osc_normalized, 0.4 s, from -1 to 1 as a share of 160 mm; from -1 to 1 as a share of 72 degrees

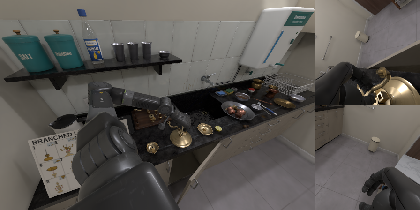R 97 -732 221, 9 32 -94, 96 -27 0, 19, tips 15 30 124, 23 64 125, 7 64 125, -10 40 66, -22 39 59. L 398 344 152, 31 18 -93, -54 84 -1, 4, tips 16 -36 123, 24 -54 125, 6 -56 125, -10 -43 55, -22 -42 51. Base. Head 57 38. Camera 35 72 668, 43 66 -62, 84 -54 0

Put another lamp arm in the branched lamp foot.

[0.000, 0.000, 0.000, 0.000, 0.000, 0.000, 0.60, 0.000, 0.000, 0.000, 0.000, 0.000, 0.000, 0.000, 0.000, 0.000, 0.000, 0.000, 0.000, 0.000, 0.000, 0.000, 0.000, 0.006, 0.001, 0.000, 0.000, 0.000, 1.00, 0.000, 0.004, 0.006, -0.009, 0.011, -0.006, 0.000, 0.000, 0.000, 0.000, 0.000, 0.000, 0.000, 0.000, 0.000, 0.000, 0.000, 0.000, 0.000, 0.000]
